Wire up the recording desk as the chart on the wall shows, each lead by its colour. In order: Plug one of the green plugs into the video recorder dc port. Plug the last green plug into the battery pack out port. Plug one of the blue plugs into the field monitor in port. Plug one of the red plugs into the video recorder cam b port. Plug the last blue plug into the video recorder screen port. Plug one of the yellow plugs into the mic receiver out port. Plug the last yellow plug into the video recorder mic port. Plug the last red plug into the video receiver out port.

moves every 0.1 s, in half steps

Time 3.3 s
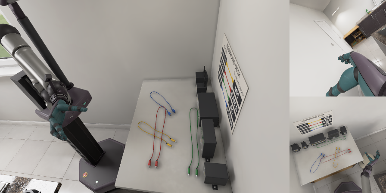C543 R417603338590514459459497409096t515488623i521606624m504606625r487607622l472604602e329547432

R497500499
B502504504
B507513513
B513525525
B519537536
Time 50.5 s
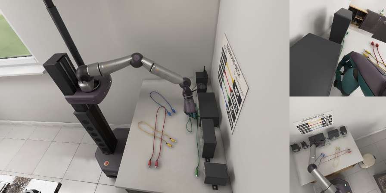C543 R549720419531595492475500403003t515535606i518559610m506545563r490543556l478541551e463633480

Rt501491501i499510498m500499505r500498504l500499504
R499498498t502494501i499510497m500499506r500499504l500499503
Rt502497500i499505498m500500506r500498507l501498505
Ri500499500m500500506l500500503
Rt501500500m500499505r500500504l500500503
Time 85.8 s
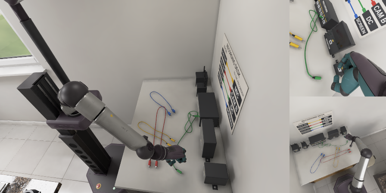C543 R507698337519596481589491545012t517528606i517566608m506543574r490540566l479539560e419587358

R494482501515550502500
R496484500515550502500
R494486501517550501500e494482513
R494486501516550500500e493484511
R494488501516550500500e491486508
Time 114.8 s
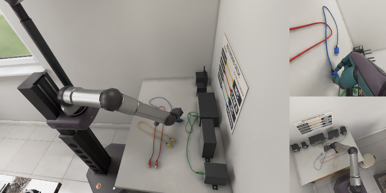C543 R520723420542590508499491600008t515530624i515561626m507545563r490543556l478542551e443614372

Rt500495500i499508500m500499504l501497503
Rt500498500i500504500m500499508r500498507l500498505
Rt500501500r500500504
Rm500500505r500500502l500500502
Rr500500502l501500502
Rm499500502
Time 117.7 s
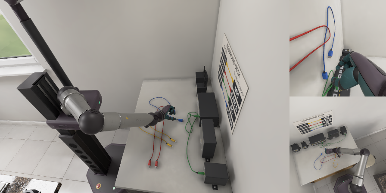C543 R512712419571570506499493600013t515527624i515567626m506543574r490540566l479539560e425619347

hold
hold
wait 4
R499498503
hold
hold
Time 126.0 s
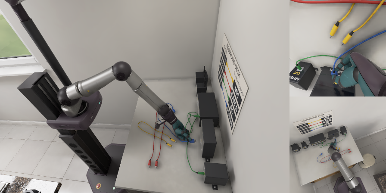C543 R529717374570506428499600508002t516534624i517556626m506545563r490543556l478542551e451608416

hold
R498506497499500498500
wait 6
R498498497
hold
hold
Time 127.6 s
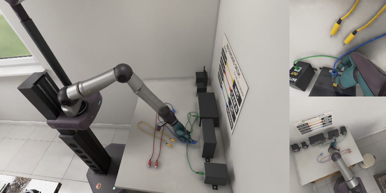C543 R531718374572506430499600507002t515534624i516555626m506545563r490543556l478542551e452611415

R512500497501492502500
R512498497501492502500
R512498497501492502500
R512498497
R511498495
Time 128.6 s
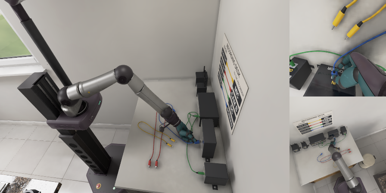C543 R536718373575507434498600508002t515534624i516555626m506545563r490543556l478542551e452612414

R498500497
R499500494
R498500492
R498498492
R498498492
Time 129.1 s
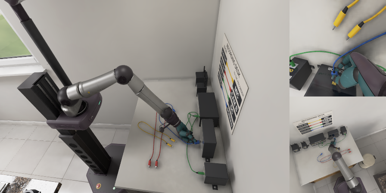C543 R536718373575507435498600508002t515534624i516555626m506545563r490543556l478542551e452613414

R499498494500502500500
R500498496500504500500
R501498497500508500500
R501498502500508500500
R501498502502510499500
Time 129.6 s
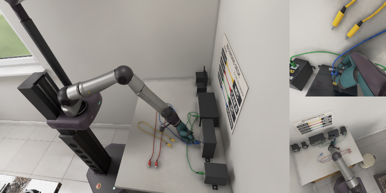C543 R536718373573507432498600508002t515534624i516555626m506545563r490543556l478542551e453613414

R504498502500512500500
R504498502500512500500
R504498502500512500500
R505498501500512500500
R507498503500512500500
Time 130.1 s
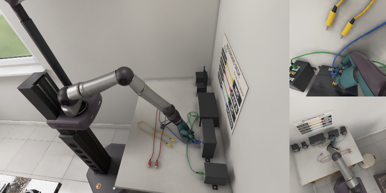C543 R536719373567507426498600508002t516534624i516555626m506545563r490543556l478542551e453615414

R508496502500514500500
R507496500500514500500
R506496499
hold
hold
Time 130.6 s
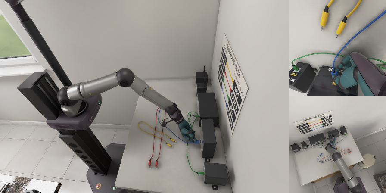C543 R537719374562508422499600508002t516534624i516555626m506545563r490543556l478542551e453617413

hold
hold
R501496495
R499496494
R498496492
R498498492
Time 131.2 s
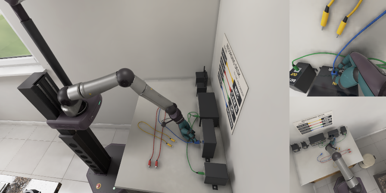C543 R536719374562507422499600508002t516534624i516555626m506545563r490543556l478542551e453617413

R498498492
R499498491
hold
R501498495
R504496495
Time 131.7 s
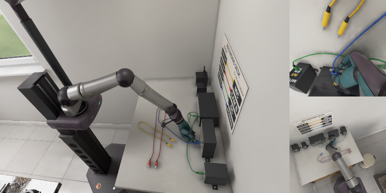C543 R536719373562507422499600508002t516534624i516555626m506545563r490543556l478542551e453617413

R507496496
hold
hold
hold
R495496496
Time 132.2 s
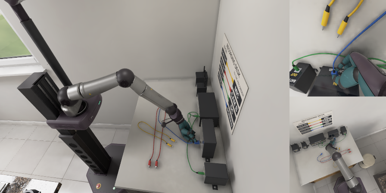C543 R537719373562508422499600508002t516534624i516555625m506545563r490543556l478542551e453617413

R487496498
R486496499
hold
hold
hold
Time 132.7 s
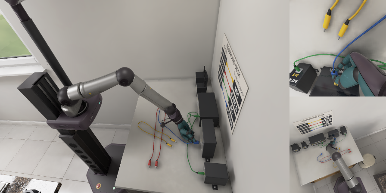C543 R535718373562507422499600508002t515534624i516555626m506545563r490543556l478542551e453616414

hold
hold
R497498499500494500500
R495498499501488502500
R493498500499482503500
R492498498500480504500
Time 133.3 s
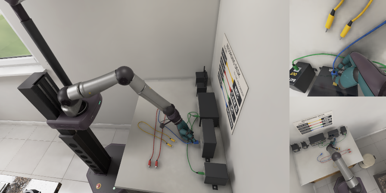C543 R535718374567508426497600508002t515534624i516555626m506545563r490543556l478542551e453615414

R499498498
R503498498
R505498497
R502498496500498500500
hold
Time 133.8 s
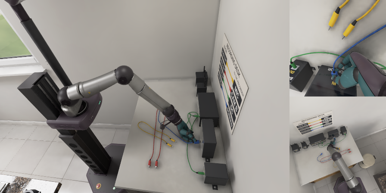C543 R536718374570509429495600508002t515534624i516555626m506545563r490543556l478542551e453613414

R500496496
R498498497
R498500497
R497500495
R499500494
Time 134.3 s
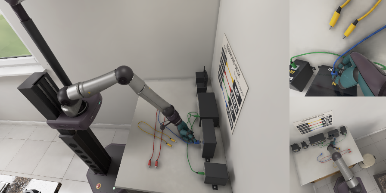C543 R536718373570509430496600508002t515534624i516555626m506545563r490543556l478542551e453614414

R498498492
hold
R500496496500506500500
R500498500500512500500
R502498503500514500500
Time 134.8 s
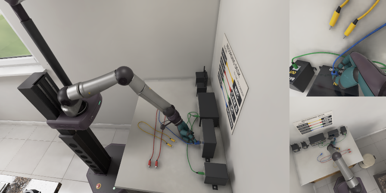C543 R536718372568509427496600508002t515534624i516555626m506545563r490543556l478542551e453614414

R502498503500514500500
R504498502500514500500
R504498502500514500500
R508498505500516500500
R508498505500518500500
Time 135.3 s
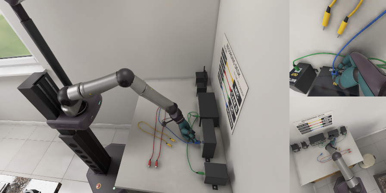C543 R537718373560509421496600508002t515534624i516555625m506545563r490543556l478542551e453617413

R507498503500516500500
hold
hold
hold
hold
Rt501515496i503485494l500500501
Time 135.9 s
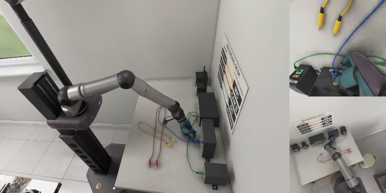C543 R537719374555509417496600509002t515534624i516555626m506545563r490543556l478542551e454620413

Rt503524491i505476489m500499501r500500501
Rt503530487i506470484
R502498496
Rm500501499r500500499
R505498497
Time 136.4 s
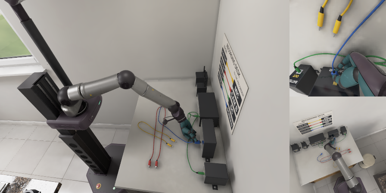C543 R537719374555509417497600509000t515535624i516555625m507545564r490543557l478542552e454620413

R507496496
R509496495
R510496494
R512496493
R514496492
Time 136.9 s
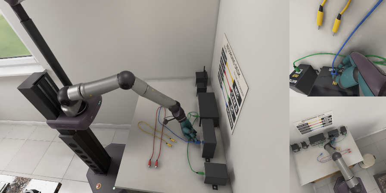C543 R538719374555509417496600509000t515535624i517555625m507545563r490543556l478542551e454621413

R516496492
R518496491
R520494490
R517494490
hold
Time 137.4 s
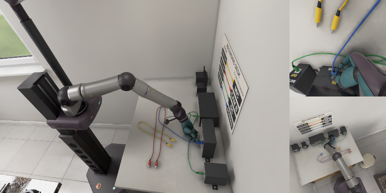C543 R539719374555509417496600509000t517535624i517555625m507545563r490543556l478542551e454623412

hold
hold
R506494494
R500494496l500500499
R500492496t501521492i504478490m500500502r500499502l501499501
Rt499506498i500495497m500498507r500499504l501498505
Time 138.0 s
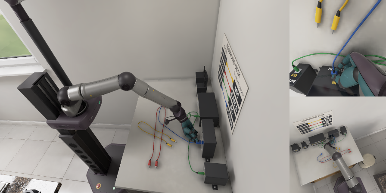C543 R539719374555509417496600509000t516535624i516555626m507545563r490543556l478541551e454622412

Rt499496501i499507500m500499507r500497507l500499505
R502492496t499494501i499508500m500499508r500498507l500499504
R497492499t499493501i499507500
R491494505m500499503l501500502
R484494517t500499500i500501500m500500502r500500502
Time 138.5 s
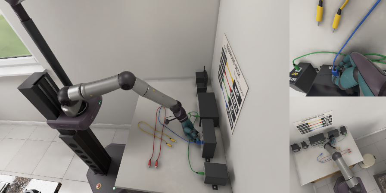C543 R539718374555509417497600509010t515529624i515565625m507543573r490540565l478539557e454621412

R479494527t500498500i500502500l500500502
R471484541
R463472544
R456454508508500505500
R449440463515500509500e476408449
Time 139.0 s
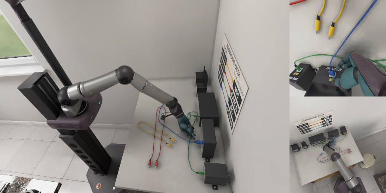C543 R534714380556510418496599509013t515527624i515566625m507544575r490540566l478539559e453613417

R445436421523500514500e467400408
R439440401527500517500e459406387
R436448391528500518500e450418376
R434452388529500517500
R435456385529500517500
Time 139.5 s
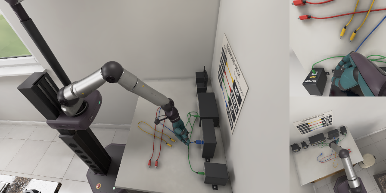C543 R523704362553530421485595526013t515527624i515566625m507544575r490540566l478539559e445595396

R435458385530500519500
R435460385530500519500
R436464387530500519500
R444468401526500515500
R456476421519500512500
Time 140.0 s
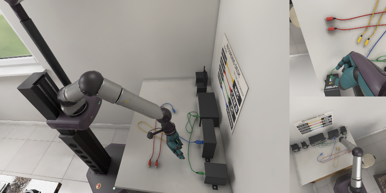C543 R510697340548551429473586544013t515527624i515566625m507544575r490540566l478539559e430588370

R471484452512500509500
hold
hold
R496498498
hold
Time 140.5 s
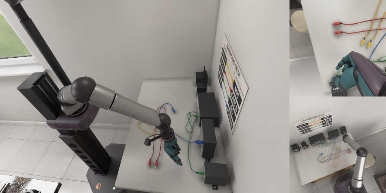C543 R507696334546557432470582549013t515527624i515566625m507544575r490540566l478539559e426589364

hold
B500501500
B500508500
B500520500
B500534500
B500547500
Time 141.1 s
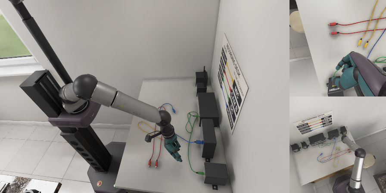C543 R508696341546557432470582549013t515527624i515566625m507544575r490540566l478539559e427589372

B500555500
B500559500
B499560500
B499557500
B500549500
